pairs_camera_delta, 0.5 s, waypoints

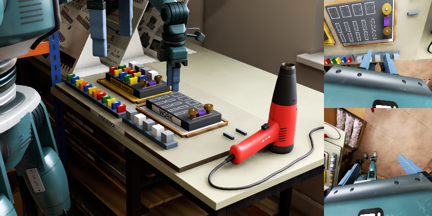R -78 -113 871, -1 92 40, -26 38 -89, 110. L 31 -68 1559, -2 91 41, 29 39 -87, 34. Base. Camera 1491, 1 -92 -40

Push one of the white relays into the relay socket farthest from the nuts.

R: position x=+0 y=+0 z=+0 | L: position x=-77 y=+21 z=+9 rotation rx=+0.3 ry=-16.0 rz=-7.0 | base forward=+0 left=+0 turn_left=+0.0
